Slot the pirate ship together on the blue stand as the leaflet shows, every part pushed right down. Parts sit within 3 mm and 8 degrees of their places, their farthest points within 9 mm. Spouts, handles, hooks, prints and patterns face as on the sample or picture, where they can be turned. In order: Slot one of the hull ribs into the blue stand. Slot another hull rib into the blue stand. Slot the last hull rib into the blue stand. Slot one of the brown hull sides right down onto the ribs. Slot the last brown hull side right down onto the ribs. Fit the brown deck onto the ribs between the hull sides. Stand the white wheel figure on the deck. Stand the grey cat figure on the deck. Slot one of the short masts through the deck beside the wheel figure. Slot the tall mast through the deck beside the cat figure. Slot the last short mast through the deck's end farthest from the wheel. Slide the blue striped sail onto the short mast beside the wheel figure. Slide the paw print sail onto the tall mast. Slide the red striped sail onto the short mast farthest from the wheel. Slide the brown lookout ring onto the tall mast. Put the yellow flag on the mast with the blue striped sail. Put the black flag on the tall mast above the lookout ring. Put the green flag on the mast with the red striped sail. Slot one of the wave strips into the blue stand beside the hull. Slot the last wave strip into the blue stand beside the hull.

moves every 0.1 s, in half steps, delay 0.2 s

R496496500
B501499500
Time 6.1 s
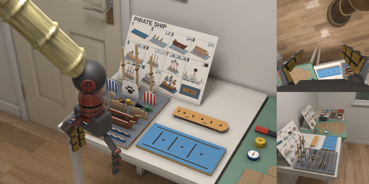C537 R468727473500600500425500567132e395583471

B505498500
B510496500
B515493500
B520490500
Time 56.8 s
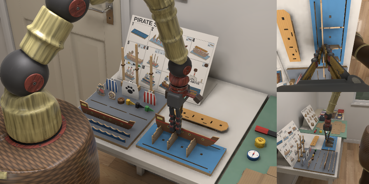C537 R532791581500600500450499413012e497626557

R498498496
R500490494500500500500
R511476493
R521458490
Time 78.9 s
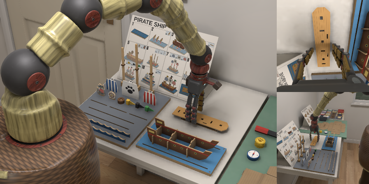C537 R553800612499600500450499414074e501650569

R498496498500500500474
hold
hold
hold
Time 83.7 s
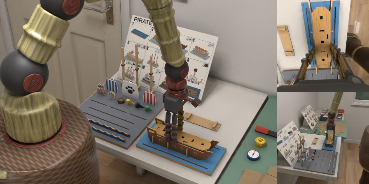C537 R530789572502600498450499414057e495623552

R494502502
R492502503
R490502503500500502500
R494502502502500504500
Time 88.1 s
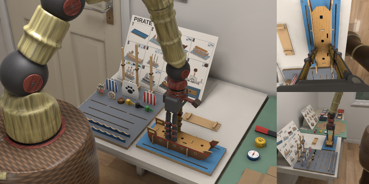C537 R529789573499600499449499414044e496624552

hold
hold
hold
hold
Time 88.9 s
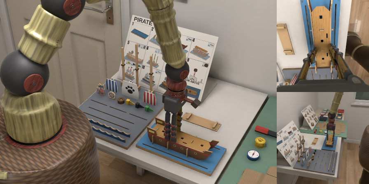C537 R529789573500600500450500414048e496623551

R471440534
R449454556
R434474573
R427494582
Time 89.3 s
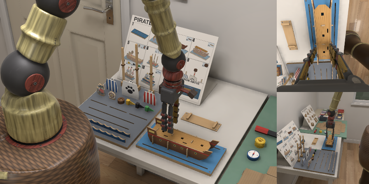C537 R525780578500600500450500414048e491616552

R427498586
R427500584
R427500582
R427502580
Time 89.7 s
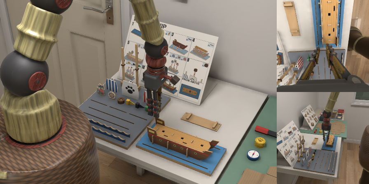C537 R510779595500600499450499414019e480614562

R425502580
R427500582
R427500582
R427500582
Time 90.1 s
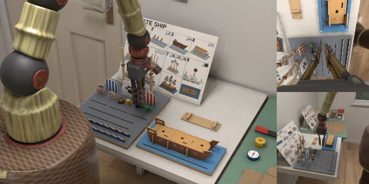C537 R495779612500600499450499414016e470616573

R427500580
R429500583
R429508579
R436528573
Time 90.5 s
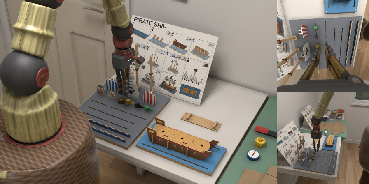C537 R480780629500600499450499414016e459618582

R445550560
R467568537
R485570517
R498556500
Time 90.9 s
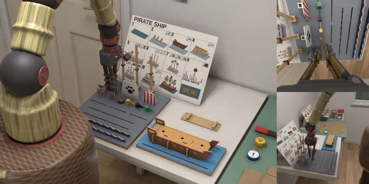C537 R467787644500600499450499414016e450627591

R500534496
R500514496
hold
hold
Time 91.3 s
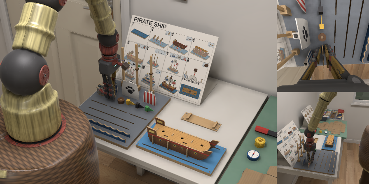C537 R466798645500600499450499414016e450637596

hold
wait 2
R502496496
R502494494
hold
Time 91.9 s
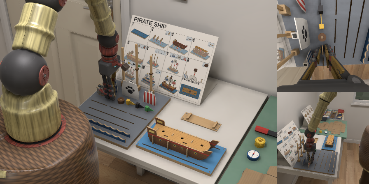C537 R466799645500600500450500414016e450638596

hold
hold
R500498498500500500484
hold
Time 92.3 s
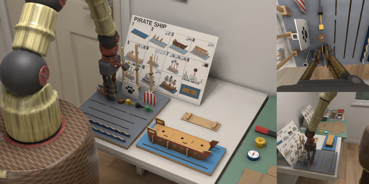C537 R466798645500600500450500414016e450637596

R500496498
hold
hold
hold
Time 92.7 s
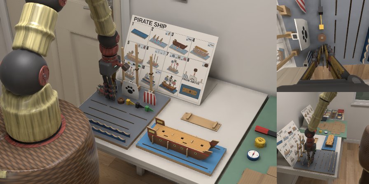C537 R466798645500600500450499414010e450637596

hold
hold
R500494496
R500484496
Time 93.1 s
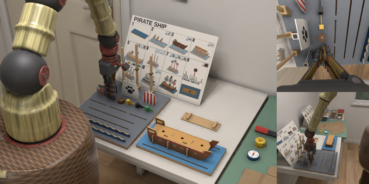C537 R466798645500600500450499414003e450637596

R503472492
R512454479
R525442460500500498500
R543448437500500494500
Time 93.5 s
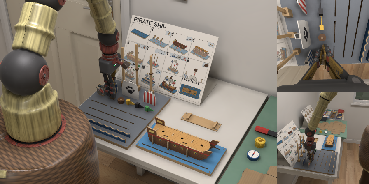C537 R467795644500600500450500413003e450635595

R557464418499500492500
R563478411499500490500
R565482411499500490500
R566484409499500490500
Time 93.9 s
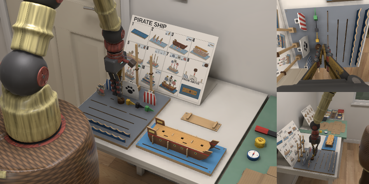C537 R476786631504600500450502414003e454624587

R566482409499500490500
R564482409499500490500
R564482409499498490500
R566482409499498490500
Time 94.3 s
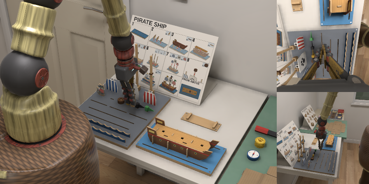C537 R490783613510600501450505413003e461618578

R568482409499500490500
R566484407499500490500
R566484407499500490500
R566486409499500490500
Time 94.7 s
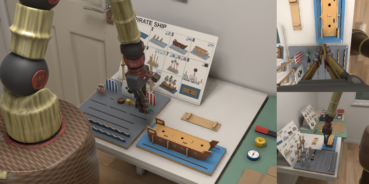C537 R503780595516599501451508413003e468614565

R563490413499500490500
R552504430499500490500
R536520449
R518528473
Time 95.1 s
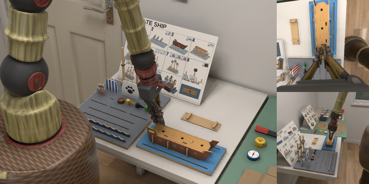C537 R515778577521598501452511413003e472613551

R507524493
R500512500
R498502500
hold
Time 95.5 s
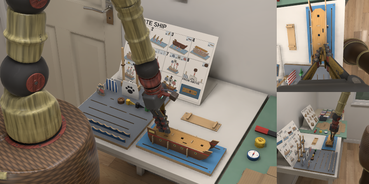C537 R519784572523597501452512413003e473619546

hold
hold
hold
hold
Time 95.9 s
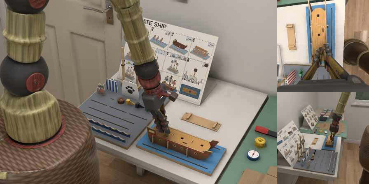C537 R519784572523597501452512413003e473620546

R498498500
hold
hold
hold
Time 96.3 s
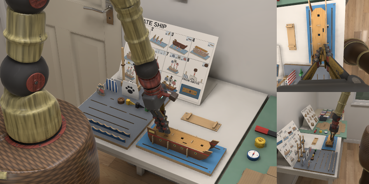C537 R519784572523597501452512413003e473620546

R500502498
R498506498
R496506496
R497502494
R497500492
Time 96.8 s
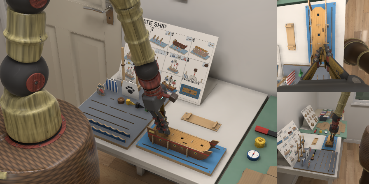C537 R519785572523597500452512413003e473621547

R495502492498500502500
R494502498496502504500
R496502502495502508500
R498500502495502514500
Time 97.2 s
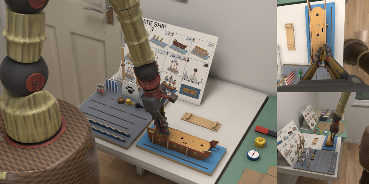C537 R519785572523597500452511413003e473621546

R500500500496500520500
R504502500498502522500
R504504498501502518500
R502504496503500512500
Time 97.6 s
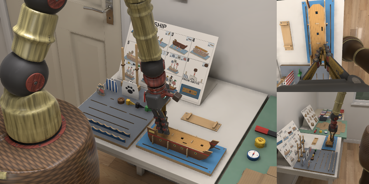C537 R519785573513599497451504413003e482618553

R500504496503500508500
R502506496505500510500
R502510496505500512500
R502512498
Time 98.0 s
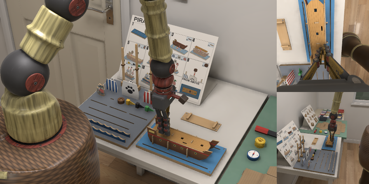C537 R520786572504600498450501414003e493616557

R500512498
R498508498500500500500
R498506498
R498502498
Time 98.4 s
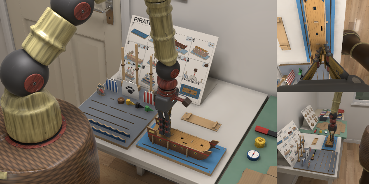C537 R520787572500600500450500413003e497617556

R498500498
hold
hold
R498500498500500500510
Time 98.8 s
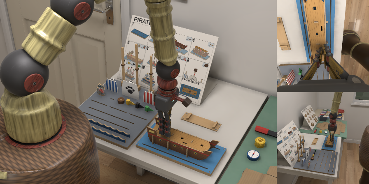C537 R521787572499600500450499414003e498617556

R498500498500500500508
hold
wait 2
R500496500
R500490500
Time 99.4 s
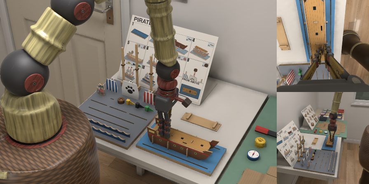C537 R520788572499600500450499414011e498618556

R498478500
R496456502
R492428505
R480416522500500500503
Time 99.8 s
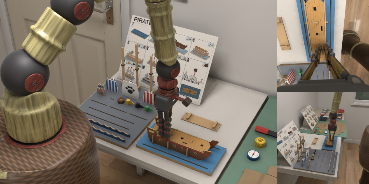C537 R521786572499600500450499414014e497616556

R458428549
R438456571
R429484586
R424500590
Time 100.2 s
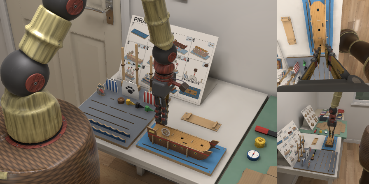C537 R516772577500600500450500414015e488604555

R424506590
R425506588
R425506588
R423506588
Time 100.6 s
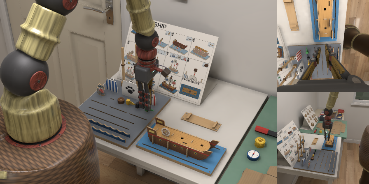C537 R502771595500600499450499414017e476604566

R425506588
R425506588
R427506588
R427506588
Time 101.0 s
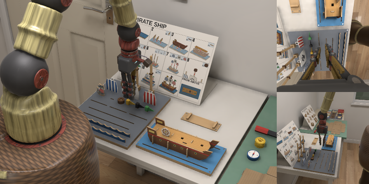C537 R486773614500600499450499414017e464607578

R425506588
R425508586
R427510586
R431526579
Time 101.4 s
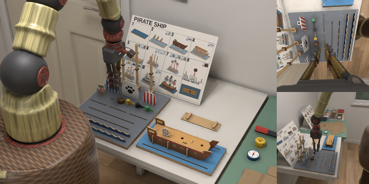C537 R471774632500600499450499414017e453612587

R442552568
R460576545502500500500
R480586522
R494578503
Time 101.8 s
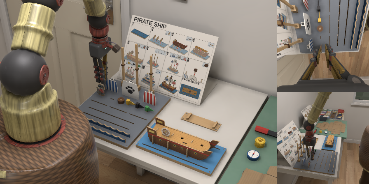C537 R456781649500600499450499414017e443621597

R500554496
R502528496
R502510496
hold
